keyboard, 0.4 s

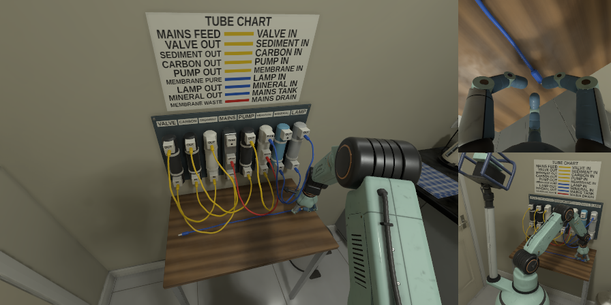R 346 715 519, 2 99 16, 80 -12 59, 26, tips 0 -21 133, 18 11 133, -18 10 133. Base. Head -8 36. Camera 1547, 0 59 81, 100 0 0

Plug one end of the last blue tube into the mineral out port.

> a2 f2 s1
